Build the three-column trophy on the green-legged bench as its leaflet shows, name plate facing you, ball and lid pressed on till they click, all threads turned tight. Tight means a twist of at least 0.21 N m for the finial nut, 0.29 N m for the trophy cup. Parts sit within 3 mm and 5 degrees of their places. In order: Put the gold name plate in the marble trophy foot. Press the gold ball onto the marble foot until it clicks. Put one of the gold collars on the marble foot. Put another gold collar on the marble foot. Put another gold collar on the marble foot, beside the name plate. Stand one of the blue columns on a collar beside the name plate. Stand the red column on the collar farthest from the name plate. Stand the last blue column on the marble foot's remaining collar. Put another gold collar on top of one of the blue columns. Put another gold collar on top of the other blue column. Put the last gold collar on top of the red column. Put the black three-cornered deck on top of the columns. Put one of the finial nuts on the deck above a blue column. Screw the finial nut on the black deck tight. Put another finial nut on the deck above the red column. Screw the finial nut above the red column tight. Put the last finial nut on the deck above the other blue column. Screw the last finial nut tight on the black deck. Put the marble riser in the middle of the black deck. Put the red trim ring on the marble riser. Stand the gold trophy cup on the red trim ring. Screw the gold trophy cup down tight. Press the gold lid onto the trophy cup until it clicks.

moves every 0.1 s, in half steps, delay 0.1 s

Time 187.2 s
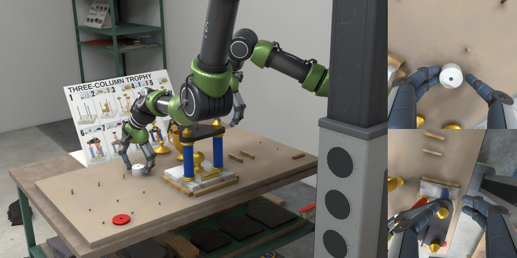C519 R519612583504600497580495440042t500467646i512526647m488526647e610582551 L447654599500600500410500543049t500533645i512467647m488467647e503577516

R457500447t500505500
R431500483
R438500527
R463500561t500498500
R509500567t500495500
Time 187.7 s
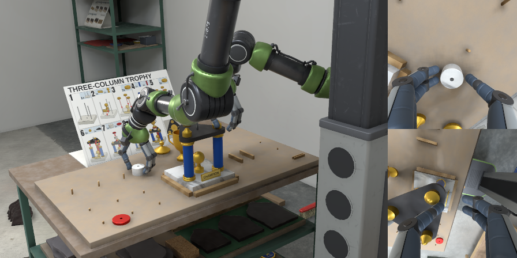C519 R513612575504600497580495440032t500477645i512526647m488526647e606582552 L447654598500600500410500543049t500533645i512467647m488467647e502577516

R552500556500500500500t500494500
R577502514t500496500
R575502471500498500500
R543502440t500502500
R502500427t500503500
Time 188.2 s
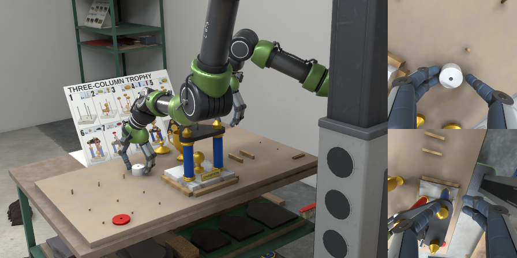C519 R519612583503600497580495441041t500468646i512526647m488526647e611582551 L447654599500600500410500543049t500533645i512467647m488467647e503577516

R457500447t500504500
R430500481
R437500528
R459500559
R483498562t500495501
